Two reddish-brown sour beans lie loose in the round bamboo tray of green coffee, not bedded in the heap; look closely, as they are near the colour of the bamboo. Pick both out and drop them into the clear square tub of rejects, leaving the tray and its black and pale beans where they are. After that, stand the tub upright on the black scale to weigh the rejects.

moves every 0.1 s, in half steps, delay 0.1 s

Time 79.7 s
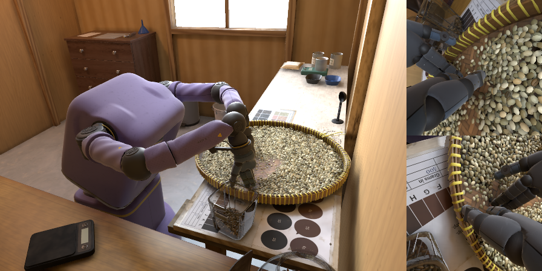C529 R521647431516569429525566570043t564573573i526633581m507633581e443617425 L525656472532593520501479598023t563425573i526387600m507387600e506619560

Rt491507498
Rt490507498
hold
hold
hold
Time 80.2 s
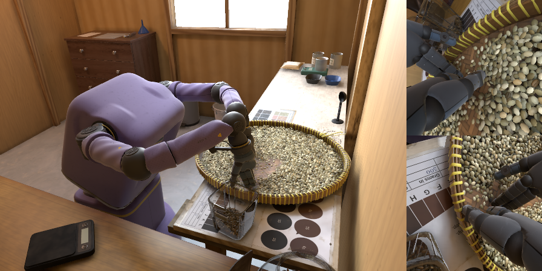C529 R521647431516569429525566570042t564574573i526633581m507633581e443617425 L525656472532593520501479598023t563425573i526387600m507387600e506619559

hold
Rt490507498
hold
Rt490506498
hold
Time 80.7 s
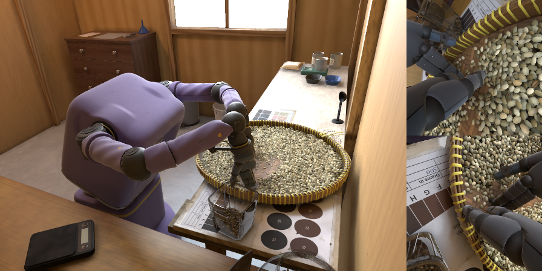C529 R521647431516569429525566570042t563575573i526633581m507633581e443617425 L525656472532593520501479598023t563425573i526387600m507387600e506619559

hold
hold
Rt490506499
hold
hold
